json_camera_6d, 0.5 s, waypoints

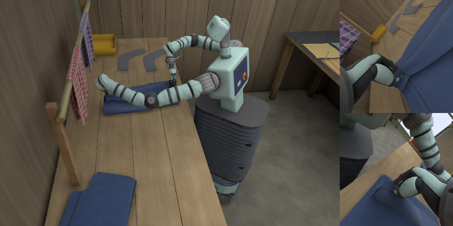R 18 -212 1726, -3 75 66, 14 65 -74, 0, tips 14 40 101, 18 49 105, 2 44 105. L -383 -103 1649, -3 75 66, 23 65 -73, 0, tips 15 -38 101, 17 -51 105, 2 -46 104. Base. Camera 1893, 4 -75 -66
{"right": {"position": [0.018, -0.212, 1.726], "rotation": [0.990, -0.068, 0.127, 0.140, 0.653, -0.745], "gripper": 0.000, "thumb": [0.014, 0.040, 0.101], "index": [0.018, 0.049, 0.105], "middle": [0.002, 0.044, 0.105]}, "left": {"position": [-0.383, -0.103, 1.649], "rotation": [0.973, -0.132, 0.187, 0.228, 0.650, -0.725], "gripper": 0.000, "thumb": [0.015, -0.038, 0.101], "index": [0.017, -0.051, 0.105], "middle": [0.002, -0.046, 0.104]}, "base": [0.000, 0.000, 0.000]}

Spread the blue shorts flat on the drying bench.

{"right": {"position": [0.018, -0.211, 1.735], "rotation": [0.990, -0.068, 0.127, 0.140, 0.654, -0.744], "gripper": 0.000, "thumb": [0.018, 0.064, 0.085], "index": [0.016, 0.024, 0.092], "middle": [0.004, 0.034, 0.098]}, "left": {"position": [-0.383, -0.102, 1.652], "rotation": [0.973, -0.131, 0.188, 0.228, 0.650, -0.725], "gripper": 0.000, "thumb": [0.017, -0.064, 0.085], "index": [0.017, -0.027, 0.093], "middle": [0.004, -0.036, 0.098]}, "base": [0.000, 0.000, 0.000]}
